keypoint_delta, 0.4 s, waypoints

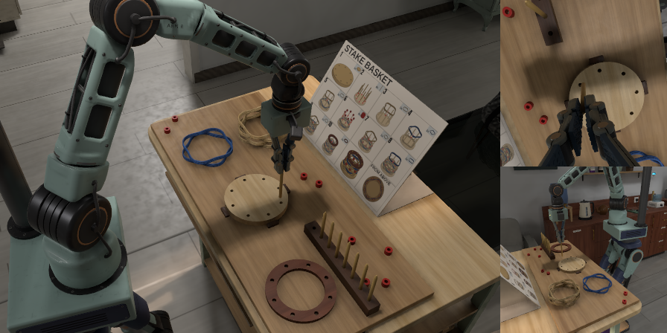R 79 857 879, 0 100 1, -89 0 -46, 6. Base. Camera 1874, 0 70 71, 100 0 0

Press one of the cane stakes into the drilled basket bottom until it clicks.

R434505565493500497503500502
